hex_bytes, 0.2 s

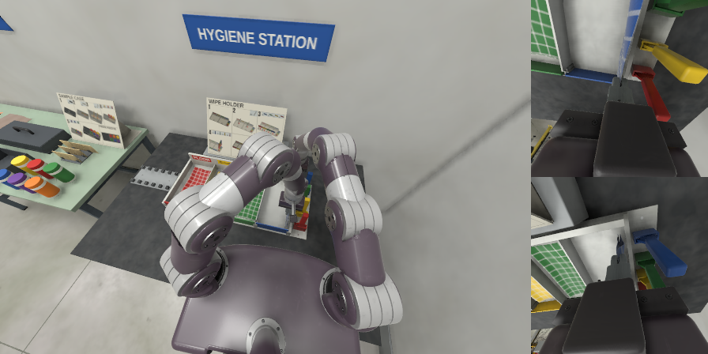R 147 725 521, 1 100 -1, 97 -1 -24, 2. L 103 725 328, 0 100 0, 97 0 -24, 2. Base. Camera 865, 0 82 58, 100 0 0

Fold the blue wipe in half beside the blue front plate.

7FD7BB89D800800800FFF8007C88A2800800800FFF800800800
